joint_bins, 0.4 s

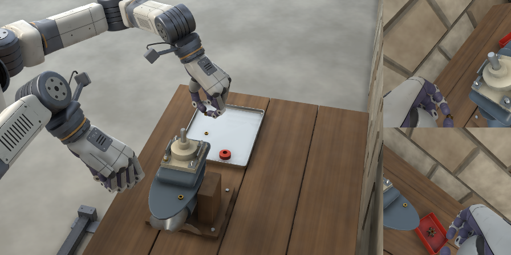R joints 120 39 -94 125 -100 89 -89, 462 -104 288, 0 0 -100, 100 -10 0, 5, tips 18 32 107, 18 62 108, 6 43 74, -10 40 66, -21 39 59. L joints 87 55 -71 105 79 -72 22, 576 211 235, -1 0 -100, -89 46 0, 0, tips 18 -34 106, 19 -55 108, 6 -44 67, -10 -41 60, -21 -40 54. Torso joints 601. Base. Camera 767 -799 1012, -18 76 -62, 98 20 -3

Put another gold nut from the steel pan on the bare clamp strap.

131 127 124 128 129 125 129 13 128 128 128 128 128 128 128 128 128 128 128 128 128 128 128 131 96 123 128 111 123 157 0 128 128 128 128 128 128 128 128 128 128 128 128 128 128 128 129 128 128 128
